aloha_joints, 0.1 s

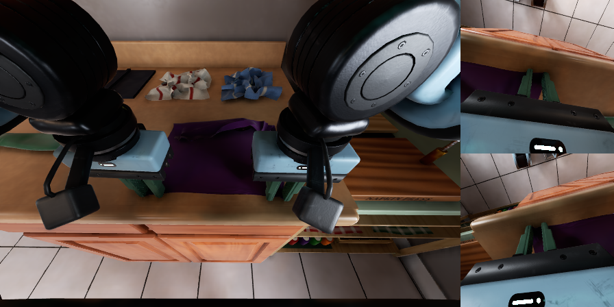R joints 148 30 -88 126 113 -89 98, 361 -84 913, 0 0 -100, 2 100 0, 19. L joints 147 40 -87 130 112 -93 89, 367 141 913, 2 2 -100, 4 100 2, 20. Torso joints 261. Base. Head 0 49. Camera 235 0 1159, 66 0 -75, 0 -100 0
[2.570, 0.703, -1.519, 2.278, 1.961, -1.627, 1.547, 0.18, 2.580, 0.527, -1.529, 2.204, 1.979, -1.557, 1.705, 0.17, 0.261, 0.000, 0.000, 0.000, 0.001, 0.848]

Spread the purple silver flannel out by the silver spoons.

[2.564, 0.695, -1.526, 2.269, 1.959, -1.629, 1.544, 0.15, 2.576, 0.520, -1.533, 2.205, 1.970, -1.552, 1.711, 0.14, 0.261, 0.000, 0.000, 0.000, 0.003, 0.848]
